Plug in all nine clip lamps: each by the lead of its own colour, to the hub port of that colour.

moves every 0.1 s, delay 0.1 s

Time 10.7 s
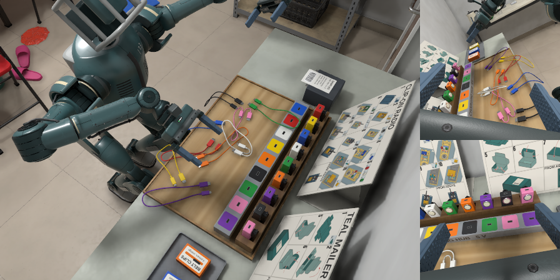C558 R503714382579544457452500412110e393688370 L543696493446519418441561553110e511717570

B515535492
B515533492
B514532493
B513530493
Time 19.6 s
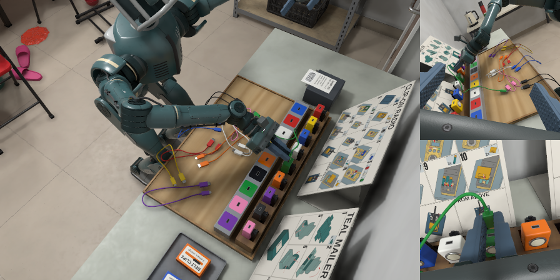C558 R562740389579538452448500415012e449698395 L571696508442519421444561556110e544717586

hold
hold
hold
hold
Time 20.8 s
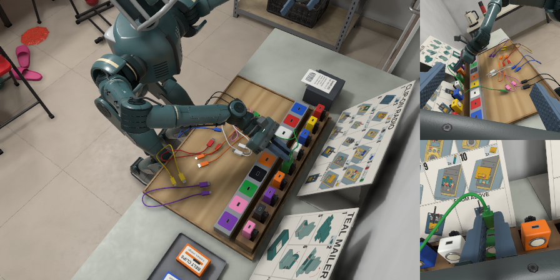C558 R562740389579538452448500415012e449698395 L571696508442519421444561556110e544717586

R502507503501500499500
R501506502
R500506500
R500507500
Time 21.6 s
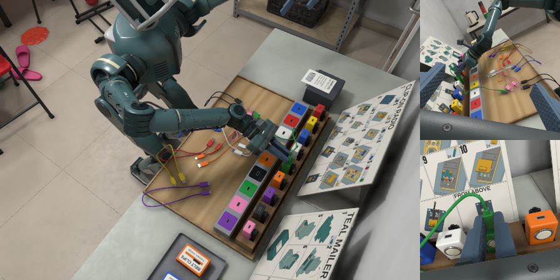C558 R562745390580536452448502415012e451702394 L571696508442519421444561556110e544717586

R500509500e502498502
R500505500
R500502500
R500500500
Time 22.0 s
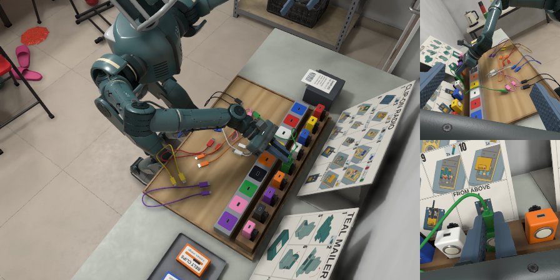C558 R562745390579537452448502415012e451701394 L571697508442519421444561556110e544717586

hold
hold
R500500500500500500513
hold
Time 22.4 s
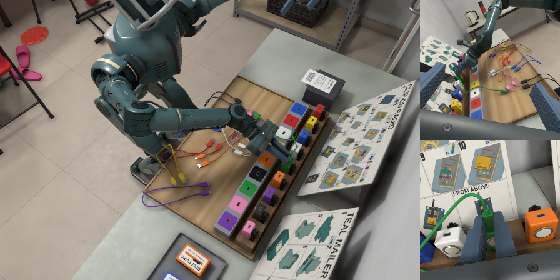C558 R562745390579538452448502415015e451700394 L571696508442519421444561556110e544717586

hold
hold
R496498502
R490496507
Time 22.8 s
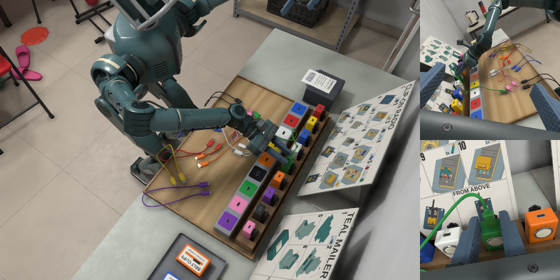C558 R562745391579538452448502415025e450700394 L571696508442519421444561556110e544717586

R479491514
R467487521e476485497
R462482526503501504500e475477503
R463478529508504512500
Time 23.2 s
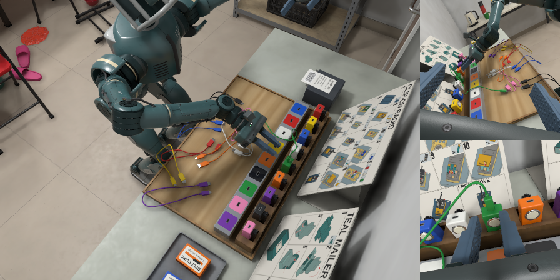C558 R549739399578541452447502415025e441694393 L571696508442519421444561556110e544717586

R473477531512506519500e493473516
R489477533516507523500e512477522
R501483536518508524500
R506492540519508524500
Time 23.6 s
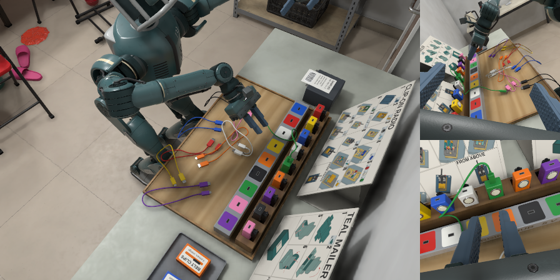C558 R542730413555572457438501422025e444684402 L571696508442520421444561556110e544717586

R507499542520507523500
R506503542521507522500
R505506542522508521500
R506509541522508520500
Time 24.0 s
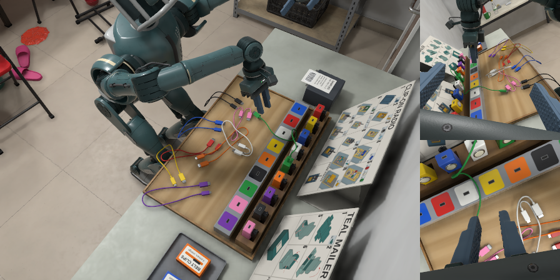C558 R544730432521596480429500430025e463686415 L571696508442520421444561556110e544717586

R506515539522508519500
R505523536523508519500
R504531530523508518500
R502538523523508517500
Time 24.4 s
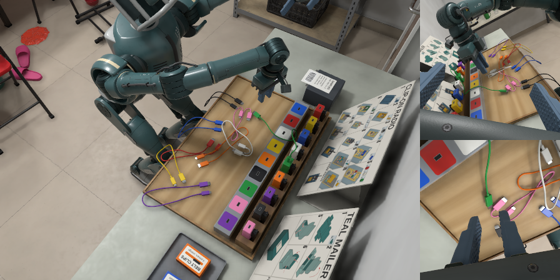C558 R546740448490599513421500439025e479699425 L571696508442520421444561556110e544717586

R501540517521507514500
R500537512516505511500
R500528507511503507500
R500518503505502503500
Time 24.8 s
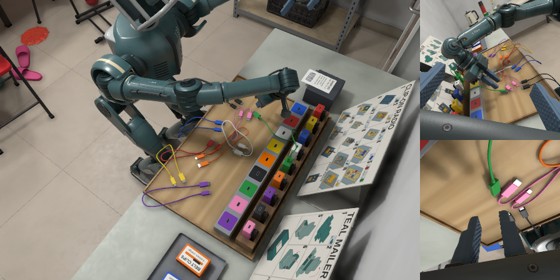C558 R546754454475590537416500445025e484711426 L571696508442520421444561556110e544717586

R500510500
hold
R500501500
hold
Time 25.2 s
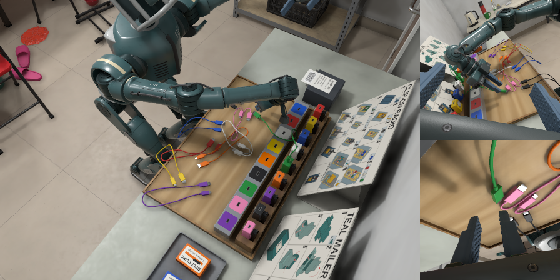C558 R546758454475588540416500446025e485715426 L571696508442519421444561556110e544717586

hold
R499503499497500498515
R497508498494499496500
R497511497492499494500
R498513497490500493500
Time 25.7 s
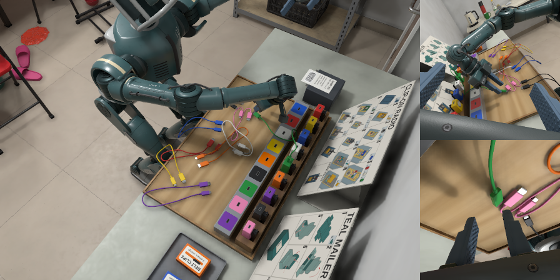C558 R545760454478592534416500445040e482713421 L571696508442519421444561556110e544717586

R499515498490500494500
R500515498492500496500
R501512499496500498500
R500508499
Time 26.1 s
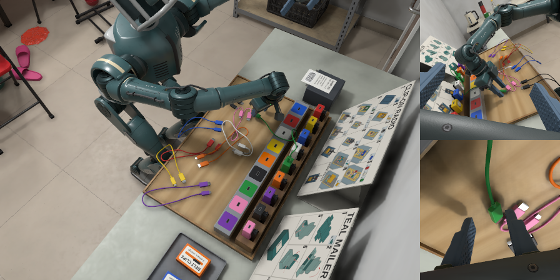C558 R545766453485596522416500446040e480712419 L571696508442519421444561556110e544717586

R500505500
hold
hold
hold
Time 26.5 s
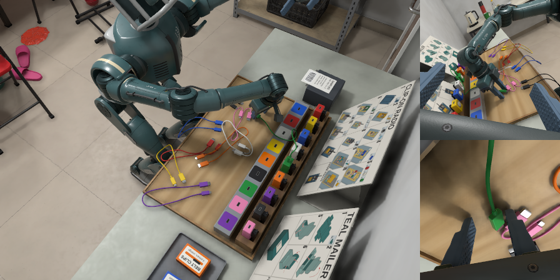C558 R545768453486597521416500446040e480712418 L571696508442519421444561556110e544717586

hold
R500501500500500500460
hold
hold
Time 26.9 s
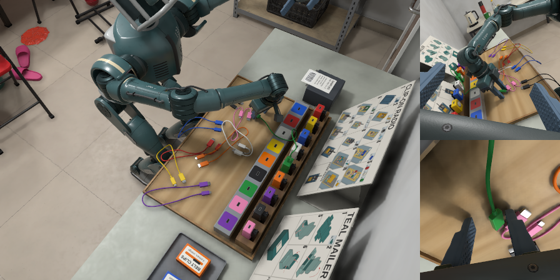C558 R545768453486597521416500446033e480712418 L571696508442519421444561556110e544717586

hold
hold
hold
R500499500
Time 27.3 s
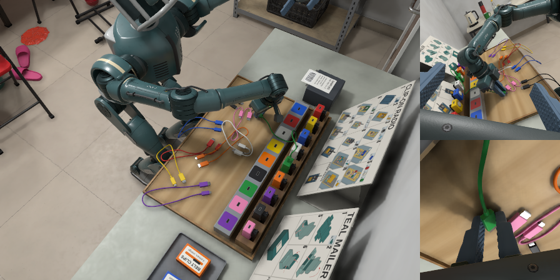C558 R545768453486597521416500446016e480712418 L571696508442519421444561556110e544717586

R500496500
R500491500
R500486500
R500484501
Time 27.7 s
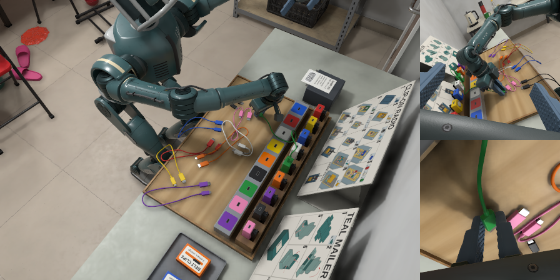C558 R545766453486597521416500446016e480711418 L571696508442519421444561556110e544717586

R500490501
R500497500
hold
hold
R500493500 L497504496500500500460
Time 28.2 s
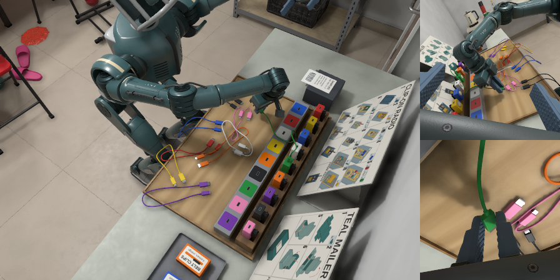C558 R545762453486597521416500445016e480710419 L571696508442519421444561556110e544717586

R500486500500501499500 L493508490501500502460
R499478500503508497500 L487515481503498507460
R497473499506516495500e482483483 L481522473505497513460
R495473497508522492500 L477526467509495522460
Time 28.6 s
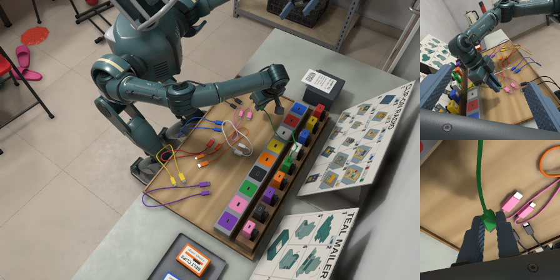C558 R544756453489597524413502450016e478707418 L568700503442518421441557556090e543719588

R493477496509526490500 L476527464513493529460
R492479494509528488500 L476528464515492533460e498507506
R491480492507529488500 L478526466515492535460e498506505
R490481491506529487500 L478526466515491535466e500504501
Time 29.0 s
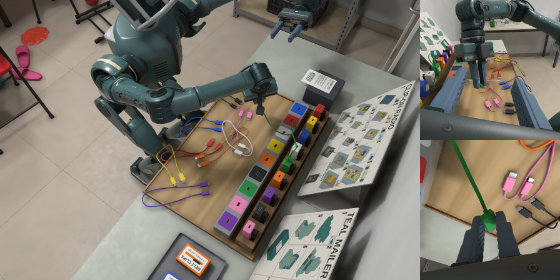C558 R541745450519592535403523493016e458698401 L556714485445508417418510556049e542724591

R489482490504528487500 L478527463515492534500
R488482489503525488500 L476527460513493530500
R488482489502521490500 L476527458511494524500
R489486491501513494500 L478522460507496515500
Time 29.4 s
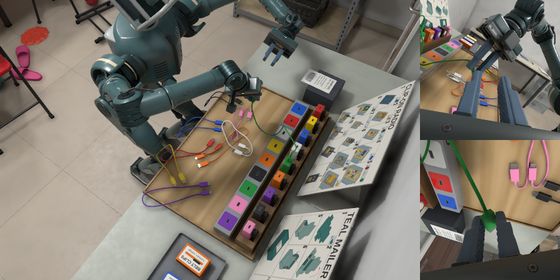C558 R537737446546584528412538530016e444691396 L547724471452501412418463544020e544726589

R492490494500506498500 L482517465503498506500
R496495497 L488511475
L493506485
L497503493
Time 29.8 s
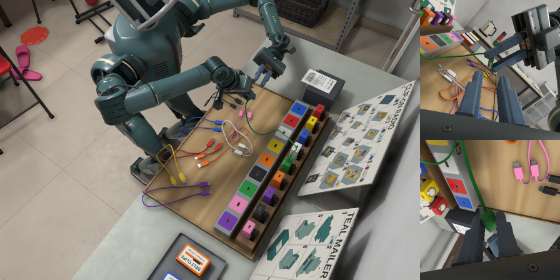C558 R533733443554581522419543541016e437688396 L539732456455500411423449539020e548729579

hold
L500500500500500500500
hold
L499499500
L497498496500500501500
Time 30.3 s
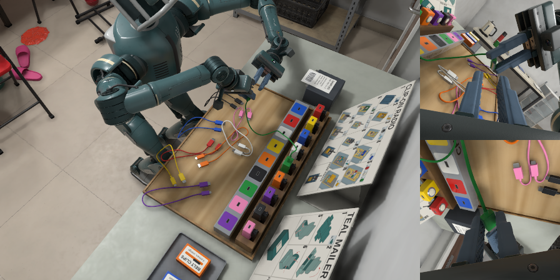C558 R533733443554581522419542541016e437688396 L538732454455500411423449539020e549730577

L495498492500501502500
L492498487499501502500e503499489
L492498485499501502500
L493499488
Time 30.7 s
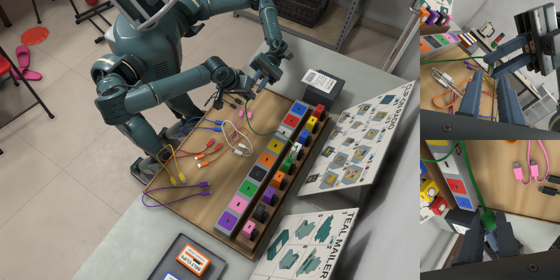C558 R533733443554581522419542541016e437688396 L535731449454498411425447540020e550729572

L496500492
L498500496
hold
hold
